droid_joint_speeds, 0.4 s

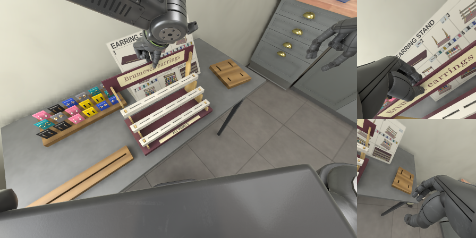R joints 74 105 -41 126 98 -80 26, 359 -401 1093, 0 1 -100, 100 0 0, 36, tips 13 15 104, 20 63 105, 5 63 105, -9 34 56, -18 32 50. L joints 139 2 -127 102 97 -74 117, 505 18 1022, 6 7 -100, -84 -53 -8, 0, tips 12 -33 104, 21 -43 105, 6 -44 105, -8 -34 49, -17 -32 45. Torso joints 644. Base. Camera 119 -12 1299, 51 -7 -86, -14 -99 0

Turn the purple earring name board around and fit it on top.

[0.00, -0.01, 0.00, -0.01, -0.01, 0.00, 0.00, 0.55, 0.000, 0.000, 0.000, 0.000, 0.000, 0.000, 0.000, 0.000, 0.000, 0.000, 0.000, 0.000, 0.000, 0.000, 0.000, -0.04, -0.02, -0.02, 0.02, -0.04, 0.03, 0.06, 1.00, 0.000, 0.000, 0.000, 0.000, 0.000, 0.000, 0.000, 0.000, 0.000, 0.000, 0.000, 0.000, 0.000, 0.000, 0.000, 0.000, 0.000, 0.000, 0.000]
